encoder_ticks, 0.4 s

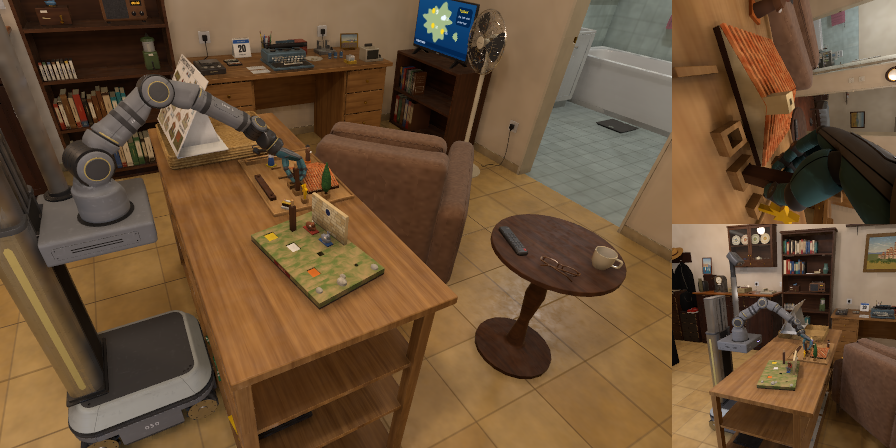R joints -21 48 -18 79 -47 26 37, 649 -20 66, 2 -55 -84, 100 4 0, 13, tips 13 25 105, 18 50 106, 4 50 105. Torso joints 507. Base. Camera 192 -1170 752, 39 72 -58, 89 -45 4
1814,2592,1838,2952,1511,2343,2463,13,13,25,105,18,50,106,4,50,105,507,0,0,2048

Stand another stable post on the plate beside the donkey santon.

1829,2544,1858,2956,1526,2372,2416,0,13,31,103,18,46,104,4,48,105,507,0,0,2048
